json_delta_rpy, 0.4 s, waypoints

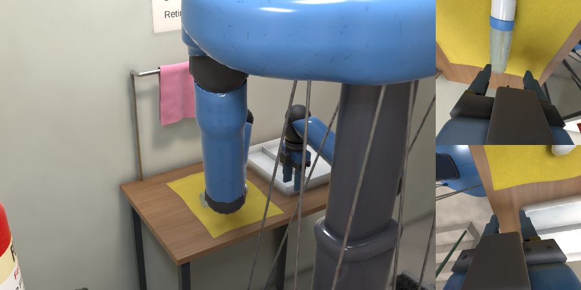R 337 -185 883, 0 0 -100, 100 1 0, 46. L 424 23 890, 8 24 -97, -100 1 -8, 72. Base. Camera -696 639 1693, 78 -42 -46, -48 -88 0

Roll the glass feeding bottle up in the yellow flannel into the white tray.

{"right": {"position": {"x": -2.7, "y": 62.4, "z": -16.4}, "rotation": {"roll": 0.3, "pitch": -0.2, "yaw": 0.0}}, "left": {"position": {"x": -89.7, "y": 69.1, "z": -23.1}, "rotation": {"roll": -13.4, "pitch": 4.5, "yaw": -0.4}, "grip": 0.49}}
